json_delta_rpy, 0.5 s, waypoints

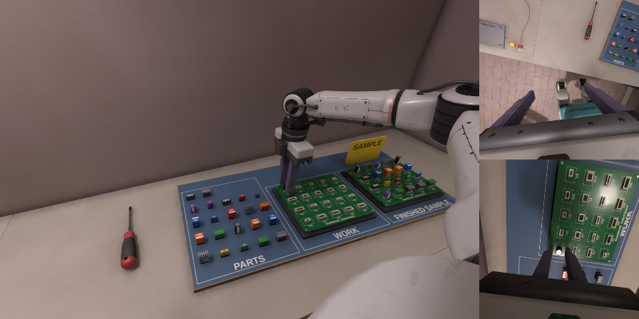R 436 -527 61, 0 0 -100, -91 41 0, 30. L 349 130 397, 0 0 -100, 0 -100 0, 128. Base. Head -42 34. Camera 135 -60 523, 61 -56 -57, -68 -74 0

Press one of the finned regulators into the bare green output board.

{"right": {"position": {"x": 0.1, "y": 1.4, "z": 17.9}, "rotation": {"roll": -0.2, "pitch": 0.2, "yaw": 0.0}}, "left": {"position": {"x": 0.1, "y": 0.0, "z": -0.5}}, "base": {"forward": 0.0, "left": 0.1, "turn_left": 0.0}, "head": {"pan": 0.1, "tilt": 0.0}}
